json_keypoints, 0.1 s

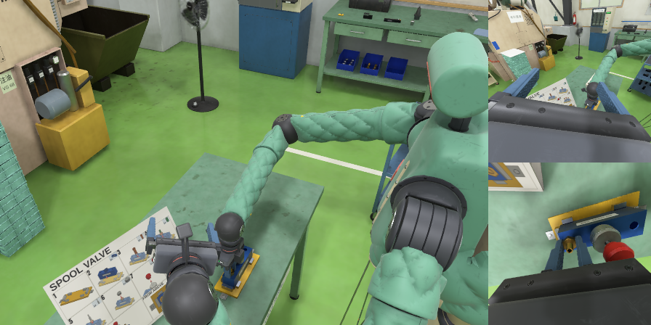R 571 180 79, 0 0 -100, -3 -100 0, 23. L 533 458 567, 59 -78 -19, -80 -54 -27, 110. Base. Camera 174 921 1169, 34 -72 -60, -90 -43 1
{"right": {"points": [570.5, 179.7, 198.8, 571.5, 201.8, 78.9, 570.0, 158.4, 78.7]}, "left": {"points": [461.7, 551.8, 589.5, 481.1, 422.8, 549.4, 584.7, 493.0, 584.7]}, "base": [0.0, 0.0, 0.000]}

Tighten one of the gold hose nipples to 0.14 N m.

{"right": {"points": [570.8, 179.2, 199.4, 580.0, 196.8, 79.4, 561.0, 162.4, 79.4]}, "left": {"points": [461.8, 551.5, 589.6, 481.3, 422.5, 549.3, 584.9, 492.6, 584.7]}}
